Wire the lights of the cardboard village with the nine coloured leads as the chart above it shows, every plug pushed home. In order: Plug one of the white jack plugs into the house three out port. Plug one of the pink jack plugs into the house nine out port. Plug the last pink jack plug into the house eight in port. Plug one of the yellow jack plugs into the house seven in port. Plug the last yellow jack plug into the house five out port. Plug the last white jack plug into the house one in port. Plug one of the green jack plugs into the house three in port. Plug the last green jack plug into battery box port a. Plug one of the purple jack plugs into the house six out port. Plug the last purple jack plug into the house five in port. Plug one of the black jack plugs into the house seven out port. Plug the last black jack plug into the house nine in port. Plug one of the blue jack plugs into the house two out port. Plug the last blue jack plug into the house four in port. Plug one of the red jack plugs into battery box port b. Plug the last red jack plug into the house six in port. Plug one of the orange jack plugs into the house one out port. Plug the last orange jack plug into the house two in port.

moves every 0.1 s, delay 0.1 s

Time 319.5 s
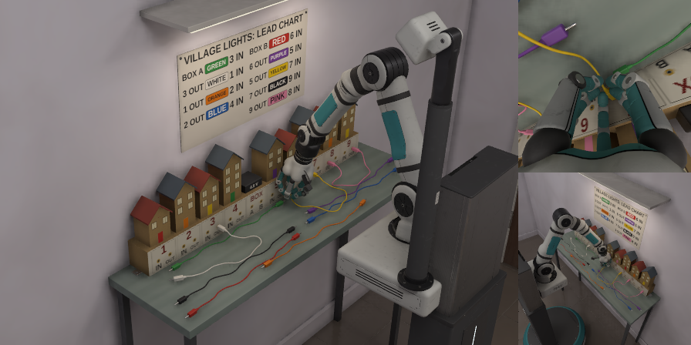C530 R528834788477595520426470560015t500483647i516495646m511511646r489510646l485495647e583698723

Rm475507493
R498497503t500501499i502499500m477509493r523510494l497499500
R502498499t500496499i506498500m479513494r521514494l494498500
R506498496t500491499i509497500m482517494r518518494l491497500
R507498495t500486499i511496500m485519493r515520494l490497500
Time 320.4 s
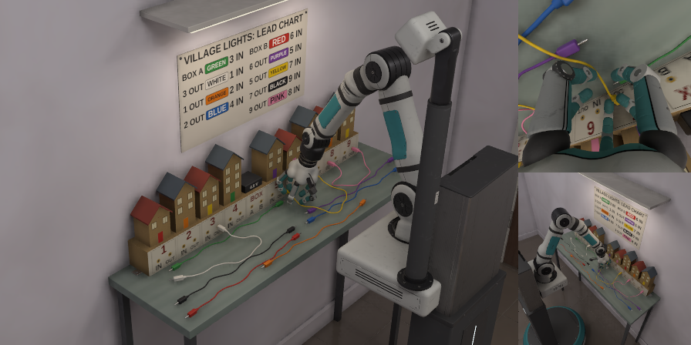C530 R532835785477595520426470560053t500467645i529490646m511534644r488533645l471491646e585697721

R502483494m499497500r503499499
R499480490m510490504r491490503
R497481490m512488504r488489504
R498489494m510491503r490491503
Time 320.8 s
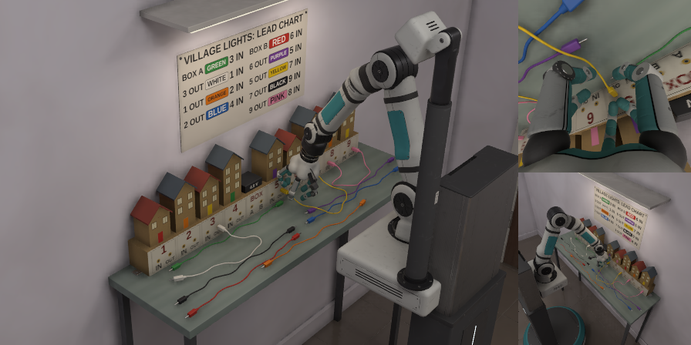C530 R532828783476595521426468560056t500466646i531490646m509536644r491536643l468490646e589693715

R500496498m505495501r495495501
hold
hold
R501500491497499497500t500497500i504499500m502502500r498502500l497499500
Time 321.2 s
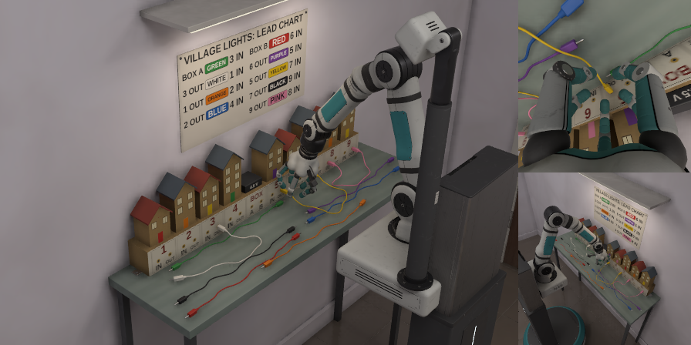C530 R531825781476595521426469560051t500467646i531490646m519527646r481527646l468490646e590693713

R501502481493498493500t500493500i507498500m504505500r496505500l494498500
R497503474487498489500t500490500i510497500m506508500r494508500l491497500
R491504471484497486500t500489500i511497500m507509500r493509500l490496500
R486503478485497487500t500489500i511496500m507510500r493510500l489496500
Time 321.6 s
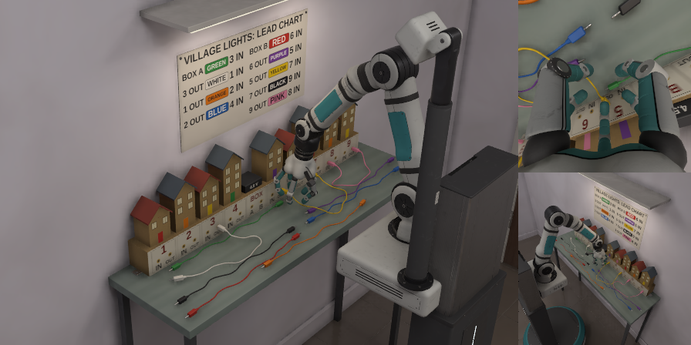C530 R530827772488599507422486561065t500458646i539487646m524533646r476533646l461488646e588693713

R485502488488498490500t500489500i511496500m507510500r493510500l489496500
R488502494492499493500t500489500i511496500m507510500r493510500l488496500
R492501497495499496500t500489500i511496500m507510500r493510500l488496500
R497500498497499498500t500489500i511496500m507509500r493510500l488496500
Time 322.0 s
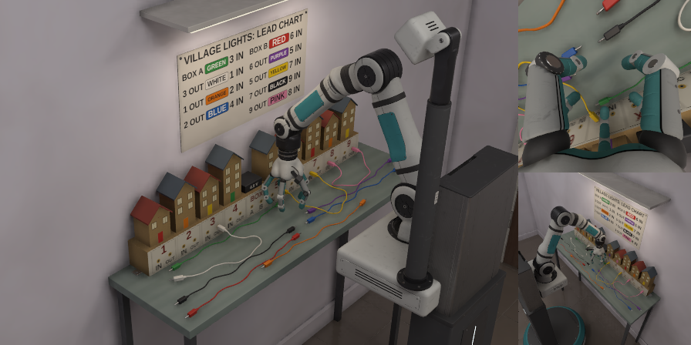C530 R524828767502600492419507559094t500445646i552483646m532544647r468544646l448483647e579698719

R500499500t500489500i511497500m507509500r493509500l489497500
R501499500t500489500i511497500m507509500r493509500l489497500
Rt500489500i512497500m507510500r493509500l489497500
Rt500489500i512496500m507510500r493510500l489496500
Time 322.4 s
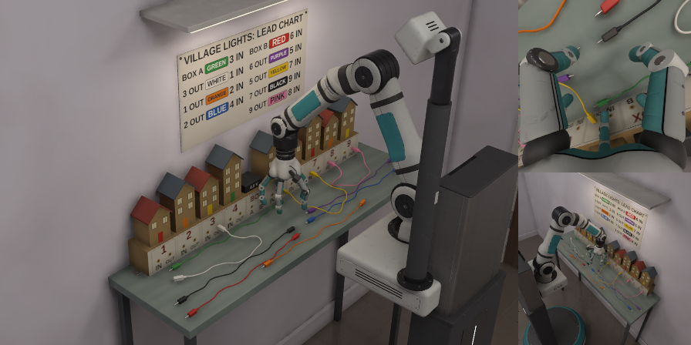C530 R524828766504599490419509558121t500431647i565479647m540555647r460555647l435479647e578699720

Ri508497500r495507500
hold
hold
hold
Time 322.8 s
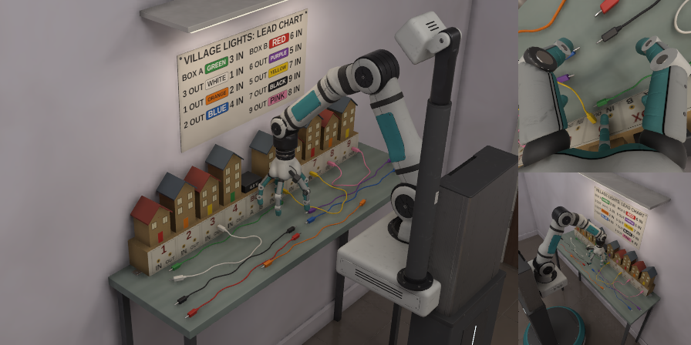C530 R524828766503599490419509558140t500422647i574476647m546563647r454563647l426476647e578699720

R500505502
R498511503
R498513503
R499512502
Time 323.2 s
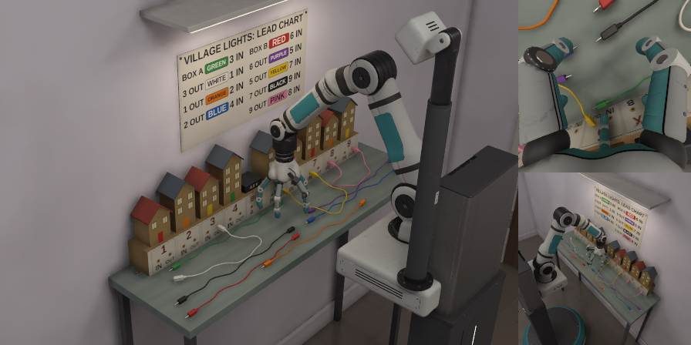C530 R523831767504599490419509558140t500421647i574476647m546563647r454562647l426476647e576700721

R500511501
R501510501r500504499
R500508501r500505499
R500505501
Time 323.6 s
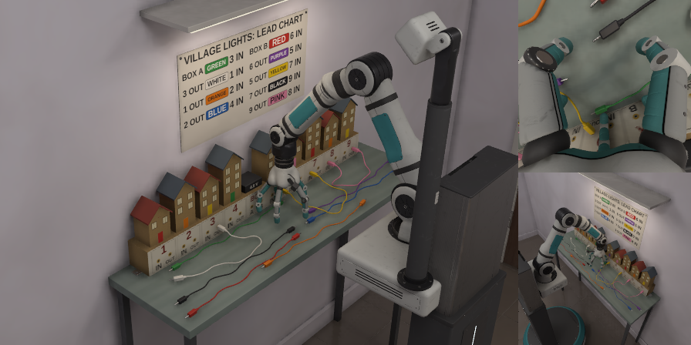C530 R523836767503599490419508559139t500421647i574476647m546563647r454561647l426476647e574702723

R500503500r499506498
R501503500
R503502499r499507498
R505501497497499499500
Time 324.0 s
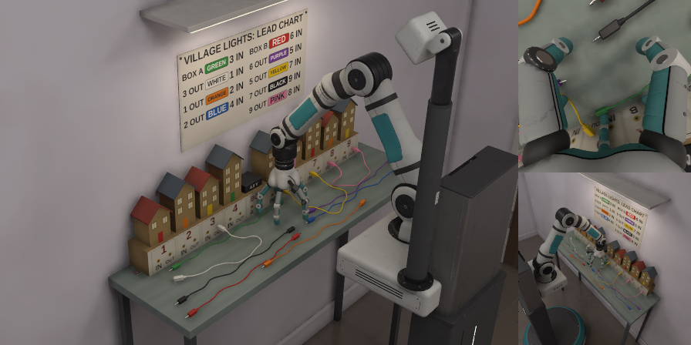C530 R523837767503600492419507559140t500421647i574476647m546563647r454561647l426476647e573702724

R509499493495500498500r499506499
R512498490495500497500
R515498488494500497500
R515499488494500497500r501495502
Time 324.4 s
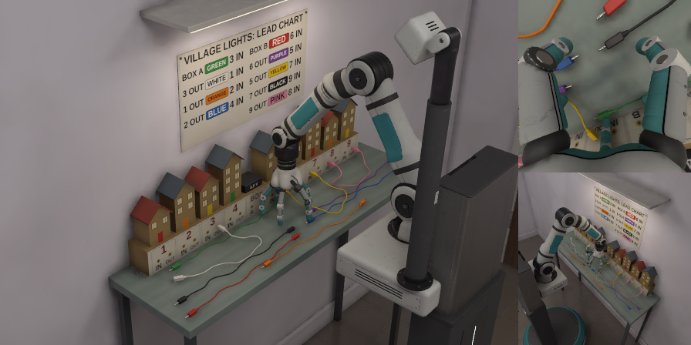C530 R526836764505599487419512558146t500421647i574476647m546563647r452572644l426476647e574702723

R512499491495500497500r503492503
R509500493496500497500r503490503
R506499495r504488504
R504496497r504487504
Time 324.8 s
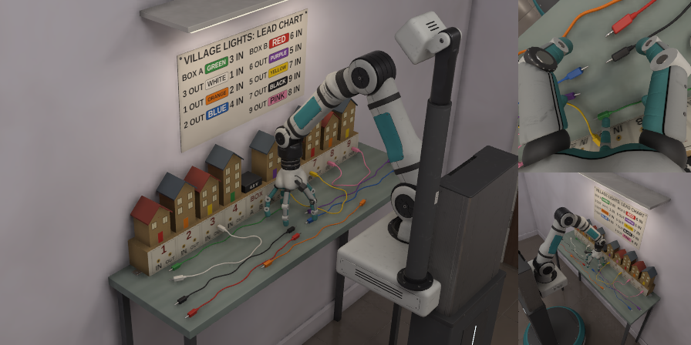C530 R530835762508598483420516557146t500421647i574476647m546563647r452571644l426476647e576701722

R503491498r504488503
R502488500r503491502
R501491500r500500499
R501496500r499504499
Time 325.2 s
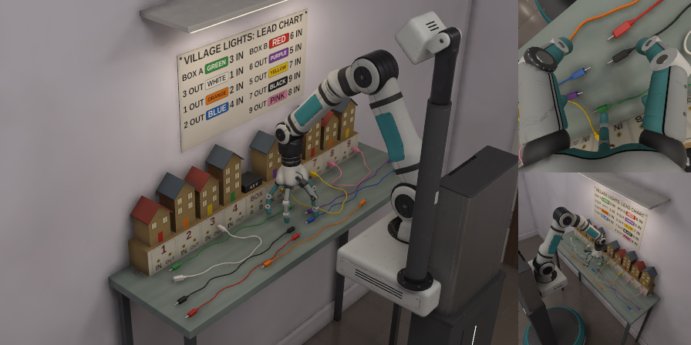C530 R530832761509598482420518557137t500421647i574476647m546563647r456558648l426476647e577699721

Rr498505499
hold
hold
hold
R502500500
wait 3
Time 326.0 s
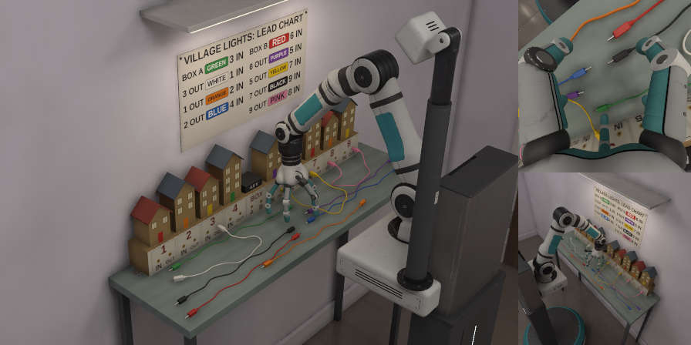C530 R531832761509598482420518557141t500421647i574476647m546563647r454563647l426476647e577699721

R491498490500497501500t500504500i497501500m498498500r502498500l503501500
R481497480501493501500t500508500i494502500m496495500r504495500l506502500
R476496475501491500500t500510500i491503500m494492500r506493500l509503500
R477496476501491500500t500509500i490503500m494491500r506492500l510503500
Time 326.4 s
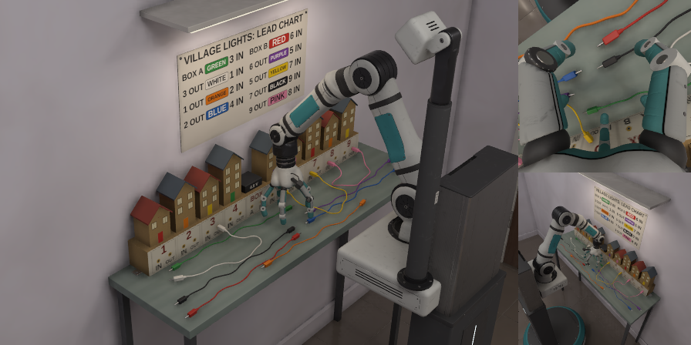C530 R525831756510598483416517552132t500427647i570477647m544560647r456560647l430477647e576699719

R477497477501492501500t500507500i489504500m494491500r506491500l511504500
R477497477501492501500t500505500i489504500m493491500r506491500l511504500
R477497477501491501500t500505500i489504500m493491500r507491500l511504500
R477497477500491501500t500506500i489503500m493491500r507491500l511504500
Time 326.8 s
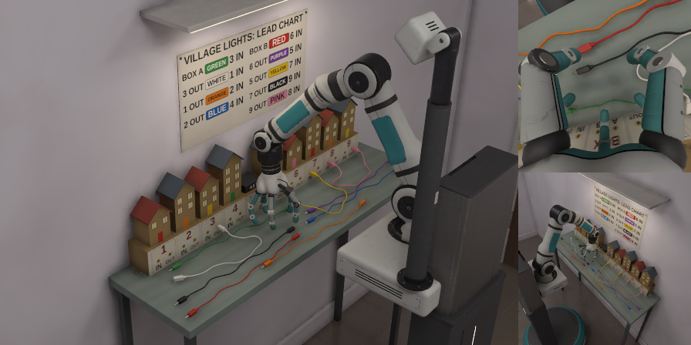C530 R514830745511598486410516541108t500436647i558481647m536549647r464550647l442481647e572699714

R478497477500492501500t500507500i489503500m493490500r507491500l511503500
R477498477501492501500t500508500i489504500m493490500r507490500l511503500
R477498477501492501500t500508500i489504500m493490500r507490500l511503500
R477498477501491501500t500509500i489504500m493490500r507490500l511504500
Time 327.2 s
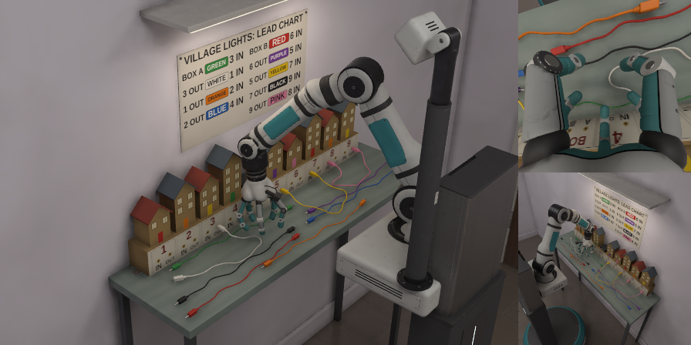C530 R504829735512599489406515529084t500445647i545485647m528538647r472539647l455485647e567701710

R478498477501491501500t500510500i488504500m493490500r507490500l511504500
R477498477500492501500t500511500i495502500m497496500r503495500l505502500
R478498477500492501500t500511500i495501500m497496500r503496500l505502500
R478498477501491500500t500511500
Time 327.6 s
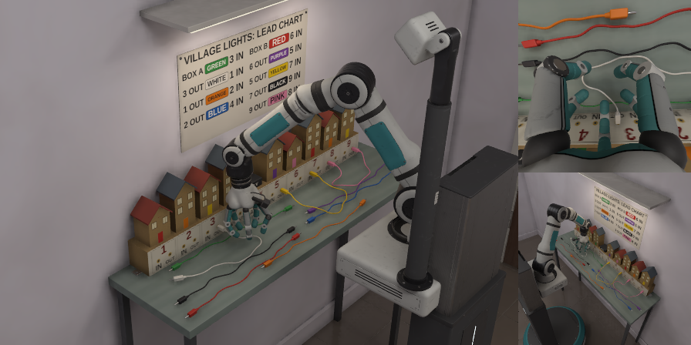C530 R493829725513599492402514517061t500457647i534489647m521529647r479529647l465489647e562703706

R477498477501491501500t500502499i493502498m496494498r504494498l506502498
R477499477501492501500t500501500i499501500m499499500r501499500l501500500
R478499477501492501500t500503500
R478499476501492501500t500504499i497501499m498498499r502498499l503501499
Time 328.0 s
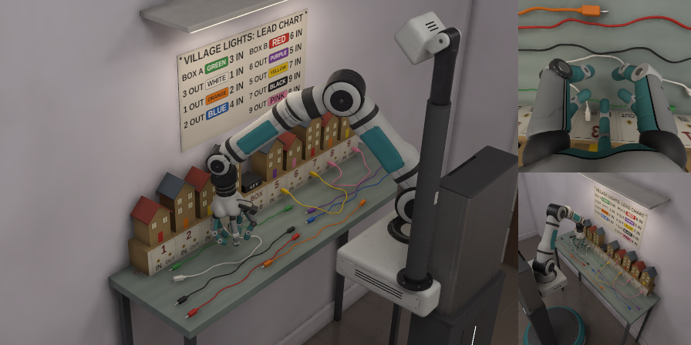C530 R483829715513599495401514505051t500463646i530490646m519526646r481526646l469490646e556706702

R477499477500491501500t500508497i491503496m494492496r506492496l510503496
R477499477500491501500t500501500i501499500m501501500r499501500l499500500
R477499477501492501500
R478500477501492501500
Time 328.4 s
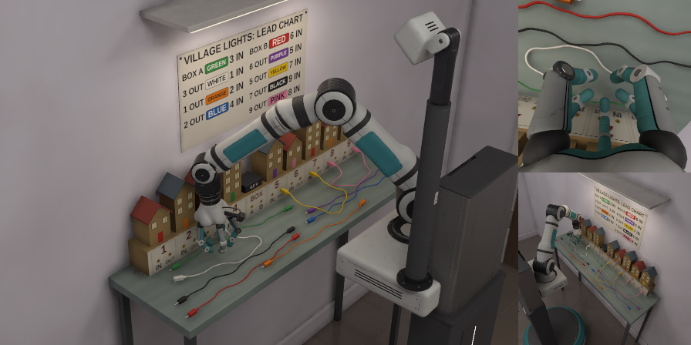C530 R473829705513599498401513492043t500468645i527491645m517523645r483523645l473491645e550710697

R478500477501492501500t500499501i503499501
R477500477501491501500
R477500477501491500500
R478500477501492501500
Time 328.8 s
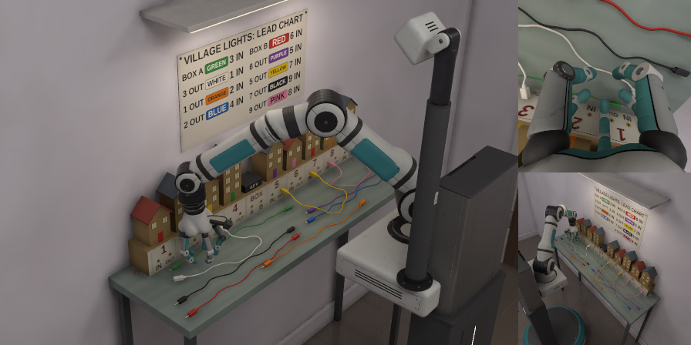C530 R462829695513599502403513479050t500466647i531490646m519527646r480527646l468490646e544716692

R478500477501492501500
R479500478500492501500
R488500486500495501500
R497499496
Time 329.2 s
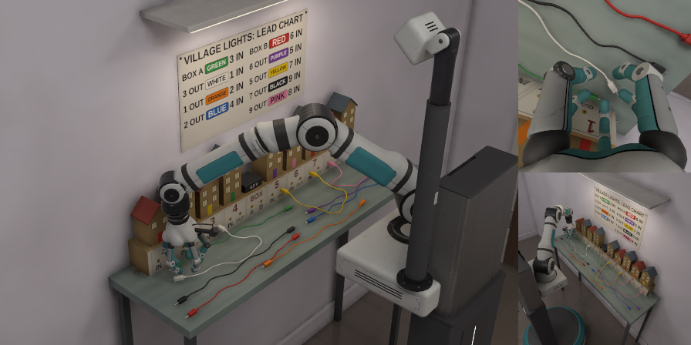C530 R452830686512599504406512468051t500466647i532490647m519527646r480527646l468490646e538723687

hold
R502499501500500500500
R501499500
hold
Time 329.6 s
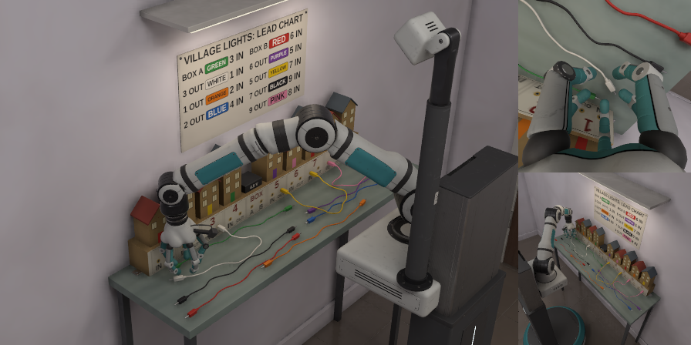C530 R452830686511599504406512468051t500466647i532490647m519527646r480527646l468490646e538724687

R502500500t500502500i499501500m499499500r501499500l501500500
R503506501500503500500t500505500i496502500m497496500r503496500l504501500
R504513502500505500500t500502500i498501500m499499500r501499500l502500500
R504517503500505500500t500505498i493502498m496494498r504494498l507502498
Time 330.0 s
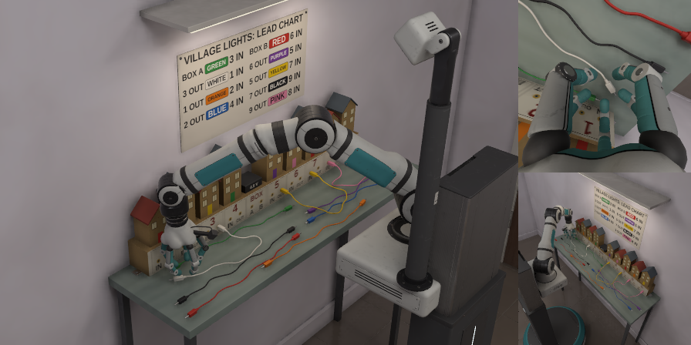C530 R452832686512599504405512470045t500470647i530491647m518525646r482525647l470490646e537724687

R504516503500505501500t500502500i498500500m499499500r501498500l502501500
R503511502t500503499i497501499m498498499r502497499l503501499
R502507500499501500500t500505498i493502497m496494497r504495497l506502497
R501504500t500501501i499500501m499499501r501499501l501500501
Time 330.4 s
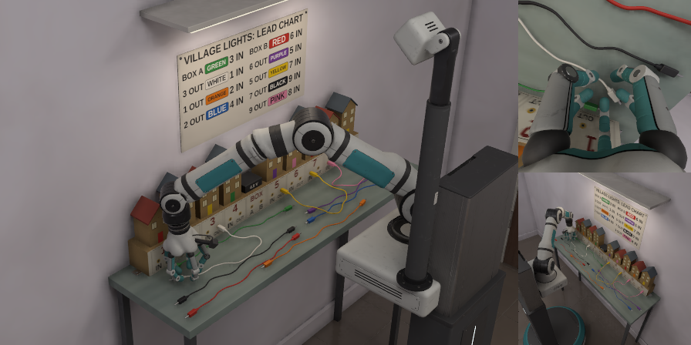C530 R453838687511599503404512475039t500473646i526492646m516522646r484522646l474491646e536726687

R501503500500500500500t500503502i497501502m498497502r502498502l503501502
R502502500t500505501i496501502m498496502r503496502l504501502
Rt500509500i491503500m495493500r505493500l509503500
R500499500t500506500i495502500m497496500r503495500l505502500
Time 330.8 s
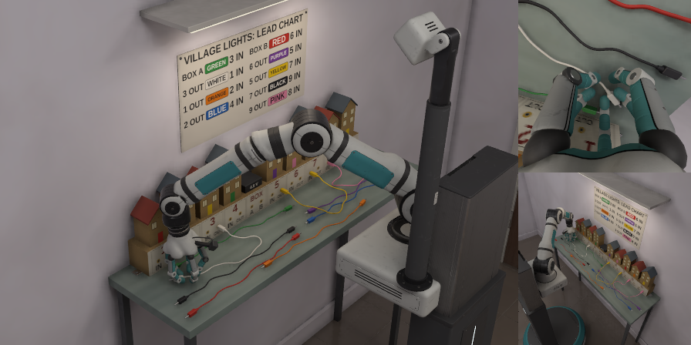C530 R453840686512599503404512476029t500478647i521493647m514518647r487518647l478493647e535727687

R499499500t500505500i495502500m500501500r501500500l505502500
R499499500t500501499i499501499m498499499r502499499l501500499
R499499499t500505498i493502497m494493496r506493496l507502497
R499499499t500508496i488504494m490488493r510488493l511504494
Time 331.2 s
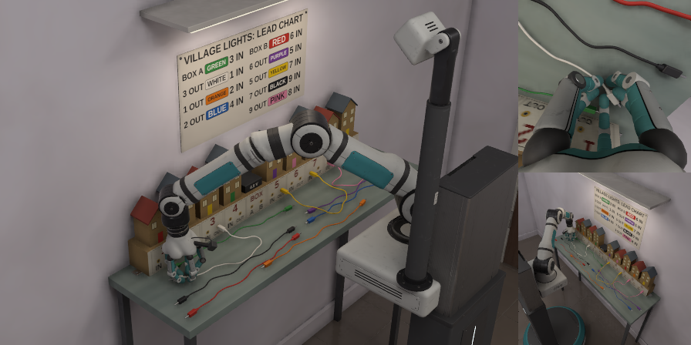C530 R452840686512599503404512476023t500483646i516495646m513516647r487516647l484495646e535728687

Ri490503495m491490494r509490494l510503495
R500497500t500507496i491503495m490490493r510490493l509503495
R501494500t500497502i507498504m498503502r502503502l494498504
R501490500t500496503i507498504m497504502
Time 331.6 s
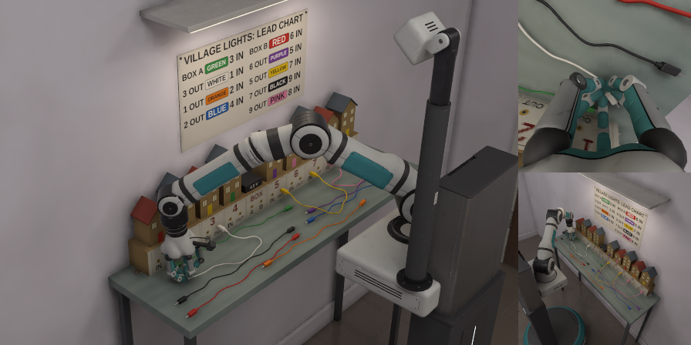C530 R452839686512599503404512476013t500487645i508497643m512510645r488510645l492497642e534728687

R502486500t500496503r503504502
R501483500t500498501m496502500r505502500
R501482500t500500499m495501499
R501488500r506500498
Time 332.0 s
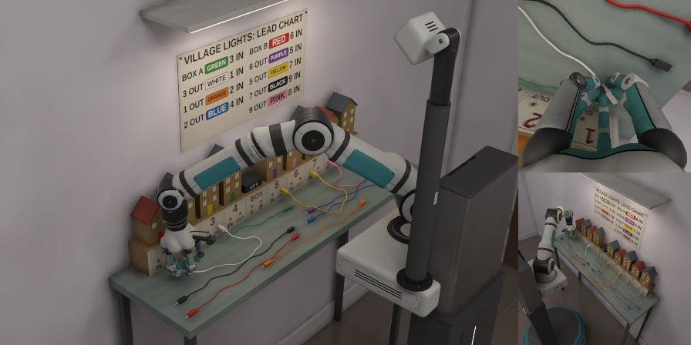C530 R452834686512599503404512476020t500483647i515495647m512514648r488514649l485495646e536726687

Rm494500498
Rm494499498r506499497
Rm493499498r507499497
Rr507499497
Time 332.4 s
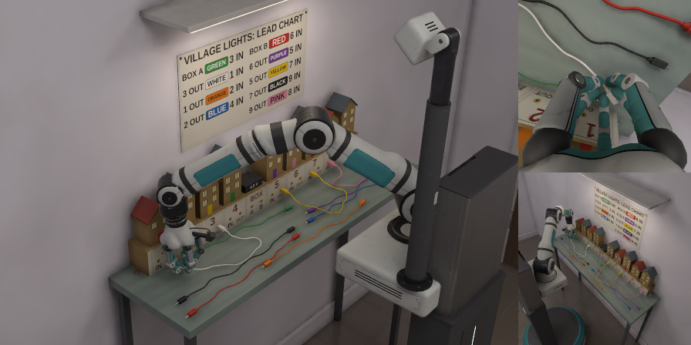C530 R452832686512599503404512476020t500484646i515495647m512515648r488515648l485495647e537725687

Rm492498497r508499497
Rr508498497
R501498500500502501500
R500496499500508501500m491498497r509498497
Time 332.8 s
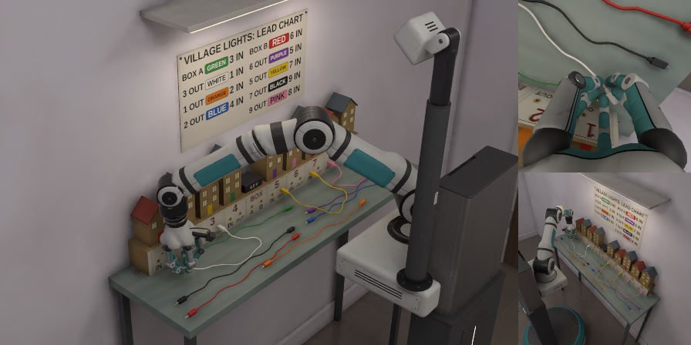C530 R452832686512599503404512476019t500484646i515495647m512514648r488514647l485495647e537725687

R498494499501516502500
R496492498501524504500m490497496r510498496
R495492496501529505500
R495494496501531505500r510497496
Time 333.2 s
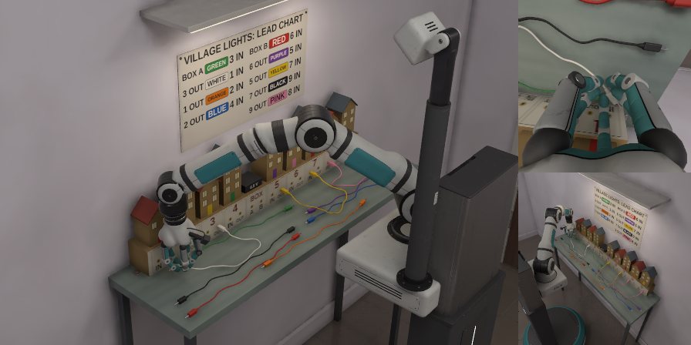C530 R450830685508600501400508504019t500484646i515495647m512514647r488514647l485495647e537724687

R495498496501532505500m489497496r511497496
R495502496501532505500
R494505496501530505500
R494508498500523504500m488497495r512497496
